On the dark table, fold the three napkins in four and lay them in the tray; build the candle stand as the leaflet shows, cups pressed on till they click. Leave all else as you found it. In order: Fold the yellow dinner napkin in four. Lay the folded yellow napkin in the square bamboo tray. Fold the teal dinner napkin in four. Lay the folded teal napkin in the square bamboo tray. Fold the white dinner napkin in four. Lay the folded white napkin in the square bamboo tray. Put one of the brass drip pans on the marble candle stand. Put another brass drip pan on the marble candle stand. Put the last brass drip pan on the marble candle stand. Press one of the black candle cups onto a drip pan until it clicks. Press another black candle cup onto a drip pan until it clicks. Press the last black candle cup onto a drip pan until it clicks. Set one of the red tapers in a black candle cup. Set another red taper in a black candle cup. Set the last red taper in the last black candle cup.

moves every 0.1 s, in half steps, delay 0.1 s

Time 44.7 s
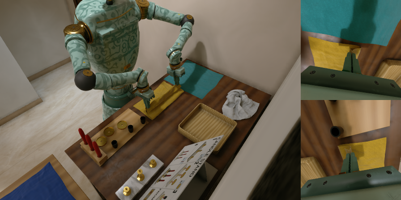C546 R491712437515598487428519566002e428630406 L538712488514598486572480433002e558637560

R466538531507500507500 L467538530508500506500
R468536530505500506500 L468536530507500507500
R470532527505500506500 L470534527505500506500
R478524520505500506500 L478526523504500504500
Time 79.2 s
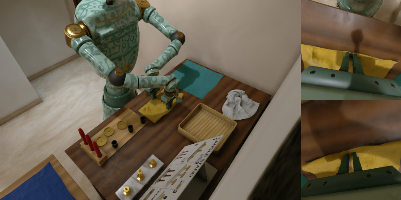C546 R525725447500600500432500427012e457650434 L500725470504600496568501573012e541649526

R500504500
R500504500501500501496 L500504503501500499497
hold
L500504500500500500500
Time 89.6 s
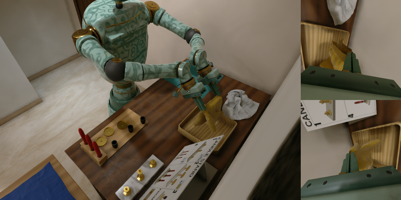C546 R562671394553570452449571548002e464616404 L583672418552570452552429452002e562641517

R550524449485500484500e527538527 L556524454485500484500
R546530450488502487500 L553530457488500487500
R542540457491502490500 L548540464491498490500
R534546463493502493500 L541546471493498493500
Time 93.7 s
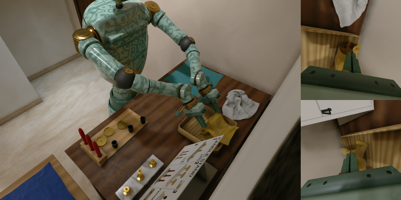C546 R566699391553570451449572547002e470634411 L587700415553570451551428453002e555652513

hold
R496502504501500501500 L497502503501500501500
R491508508503500503500 L493506507503500503500
R487516512505500506500 L487514512505500506500
R482522516508500509500 L482522516508500509500
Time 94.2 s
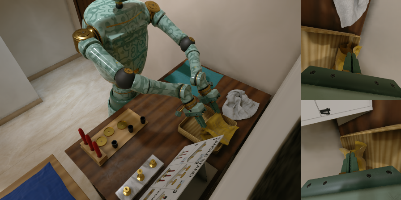C546 R565700392552571452448571548002e470634411 L587701415552571452552429452002e555652514

R479524519509500510500 L479526519509500510500
R478526520509500510500 L478526520509500510500
R478528520509500510500 L478526520509500510500
R478528520509500510500 L478528520509500510500
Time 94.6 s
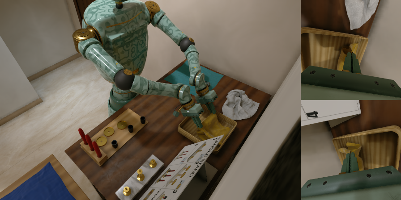C546 R561706396547577457443564553002e469635411 L583706419546577456557436448002e554654515

R479528519509500510500 L479528519509500510500e499502501
R479528519509500510500 L481528520511500509500e499502499
R479528522511500512500 L481528520511500509500
R478528520511500512500 L479530519511500512500
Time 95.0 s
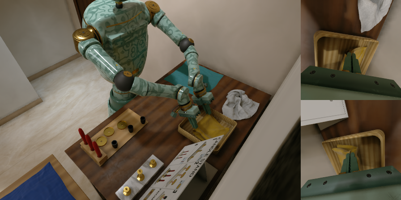C546 R557712400541583463439555557002e469637411 L578712423541583462561445443002e554655516

R481526518509500510500 L481528518511500512500
R482526516508500509500 L482526516509498510500
R487520512507500507500 L487518512505500506500
R491512508504500504500 L491510508504500504500
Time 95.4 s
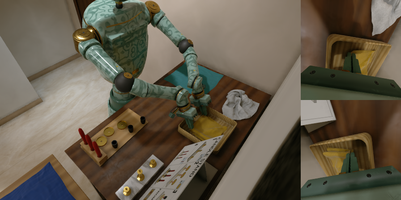C546 R553718404534589469435546560002e468640412 L574719427534589469565454440002e553657515

R496504504 L496504504
hold
L499500501
hold
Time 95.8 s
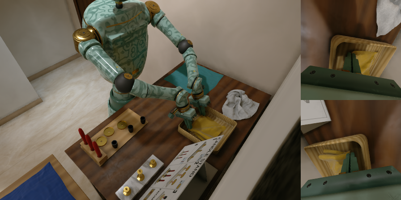C546 R552720405532590470434544561002e468641412 L573720428532590471566457439002e552658515

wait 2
R500500500500500500512 L499498501500500500512
hold
R499498501
hold
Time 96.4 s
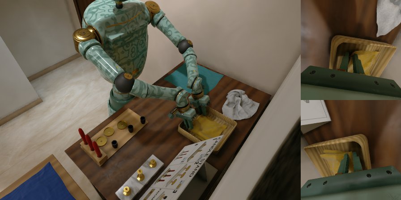C546 R552720405532590470434544561014e468641412 L573720428532590471566457439014e552658516

R499496501 L500496500
R499492501 L499492501
R497484503 L497484503
R494474505 L494476505
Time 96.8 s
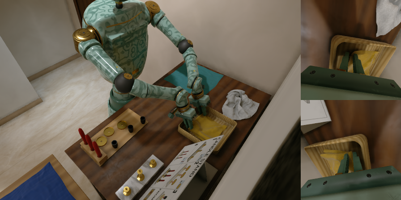C546 R551719405532590470434544561014e468640412 L573720428532590471566457439014e553658516

R493470507e496474487 L491468505
R493468507501500501500 L493466507
R491466508503500503500 L491466508501500501500
R491466508503500503500 L491468508503500503500
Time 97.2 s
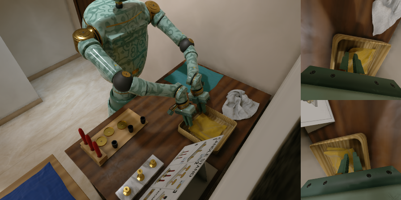C546 R550714406532590471434543561014e467636409 L572714429532590471566457439014e555656518

R492466510503500503500 L491468508504500504500
R491468508503500503500 L491468508504500504500
R491474508503500503500 L493472507503500503500
R494482505503500503500 L494482505
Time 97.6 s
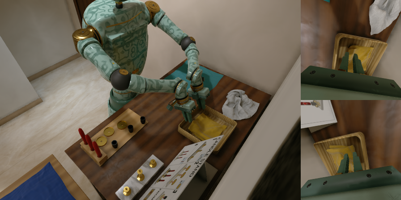C546 R548707408530591472433541562014e466631407 L570707431529592473567460438014e557654519

R497490503 L497490503501500501500
L499496501
hold
hold
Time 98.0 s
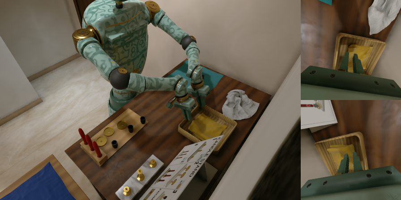C546 R548704408529592473433539563014e465630406 L569704432529592474568461438014e557653519

hold
B497502500
B490509500
B482518500
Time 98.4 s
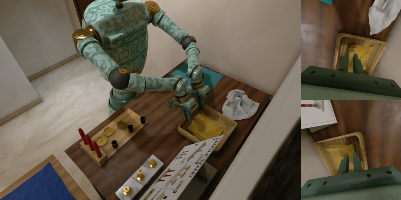C546 R547705409529592474433539563014e465630407 L569705432529592474568461437014e557653519

B477523500
B478521500
B485514500
hold
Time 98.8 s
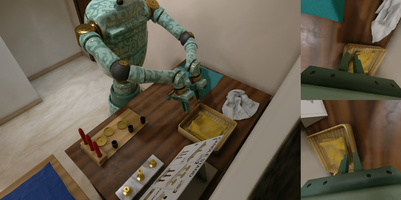C546 R547704423529592473433539562014e465630419 L568704446529592473568461438014e557653531

hold
R500500497
hold
hold
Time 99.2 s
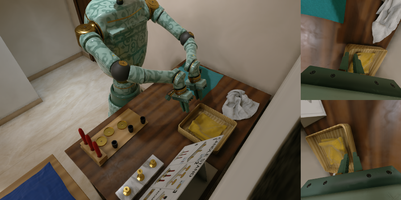C546 R547704422529592474433539563014e464630420 L568705446529592474568461437014e556653533

hold
hold
R488498511501502501500 L499500501500496503500
R473496527506506503505 L498498504501490504503
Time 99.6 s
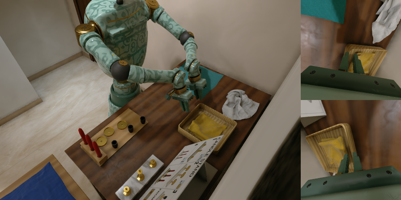C546 R546704423529592474433539563014e464630420 L568705446528592474568461438014e556653533

R455494549510512505500 L501498507502482509500
R443494571512516508504 L502500509502476511503
R439494585514518509500 L504502516502472514500
R441496589515518511503 L509502522502470514503
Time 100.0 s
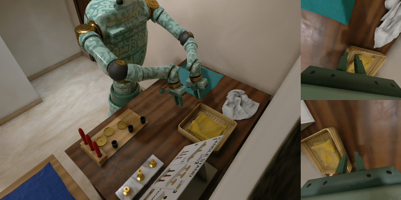C546 R536703435523595478438532572023e462628418 L568705447525595479579468448020e556653532

R448498591518520511500 L512502525502470514500
R455498590518520511500e521486514 L511504527501470516503
R462498589515518511500e525488518 L513504532501470516500
R470500589512516510500 L514504536504470516500
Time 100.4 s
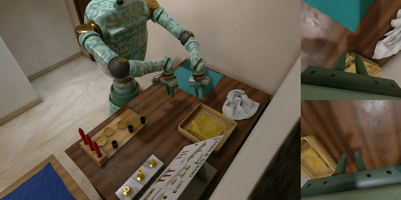C546 R526703454514598487447518583026e464625419 L571706453518597485592478467026e557653533

R482504593511514509500 L517506539505476514500
R491508594510514508503 L516514542508484515500
R502512601508514506500 L519534553512496516500
R511514604508512506500 L517550560515508516503
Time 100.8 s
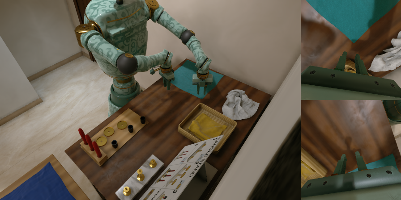C546 R523705474507600493456509589029e471625426 L575709462508599492598490481026e559653537

R514518604507512507500 L513546553511512512500
R514520604507512507500 L508532536507508507500
R511522601508510506500 L504514516504504504500
R510524597507508505500 L500504506
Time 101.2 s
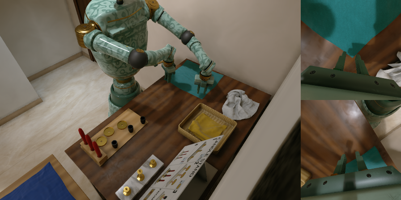C546 R526709496501600497464503593029e483629442 L578717471500600499597500475029e559656542

R507530591
R505534582501502499500e514542569
R503528560e502548547
R501518534e496542528
